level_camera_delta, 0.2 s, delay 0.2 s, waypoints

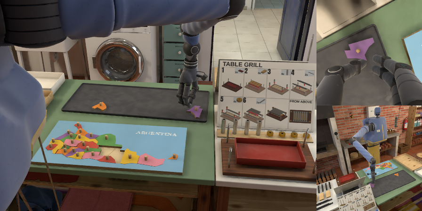R 128 796 1401, -3 100 -4, -61 -5 -79, 14, tips 0 -19 176, 15 18 178, -15 17 178. Base. Camera 1670, -1 50 86, 100 2 0

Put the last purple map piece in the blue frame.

R525509516501500499499t500500499i500500500m500499499 B500500500
